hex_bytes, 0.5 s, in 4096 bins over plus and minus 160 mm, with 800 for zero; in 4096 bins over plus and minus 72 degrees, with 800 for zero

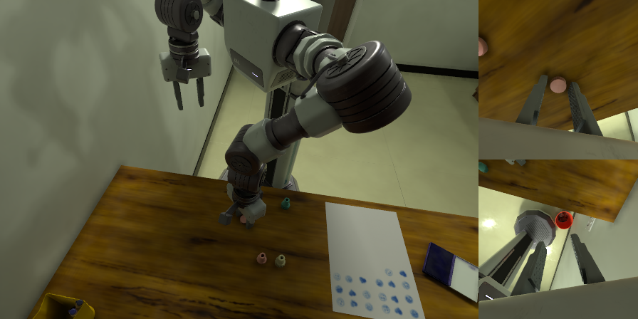R -121 414 538, -2 100 -5, -94 -4 -33, 44. L 26 669 339, 0 100 0, -58 0 81, 38. Camera 671, 1 76 65, 100 -2 0

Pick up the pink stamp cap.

8008008008008008009428017FE7F8809807800CEA
